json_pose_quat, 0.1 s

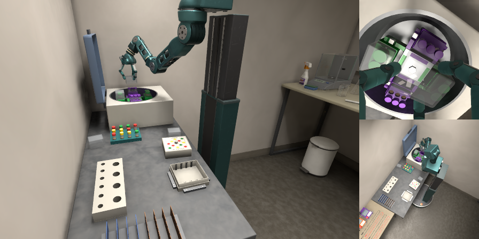R 293 -501 291, 0 1 -100, -100 7 0, 62, tips 0 -39 152, 35 20 152, -34 20 152. Base. Camera 526 893 610, -37 -83 -42, -92 40 3
{"arm": {"position": [0.293, -0.501, 0.291], "rotation": [0.004, -0.681, 0.732, 0.005], "gripper": 0.062, "thumb": [0.000, -0.039, 0.152], "index": [0.035, 0.020, 0.152], "middle": [-0.034, 0.020, 0.152]}, "base": [0.000, 0.000, 0.000]}

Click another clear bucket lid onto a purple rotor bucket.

{"arm": {"position": [0.288, -0.529, 0.272], "rotation": [0.000, -0.675, 0.738, 0.000], "gripper": 0.048, "thumb": [0.000, -0.024, 0.147], "index": [0.014, 0.010, 0.145], "middle": [-0.013, 0.010, 0.145]}}
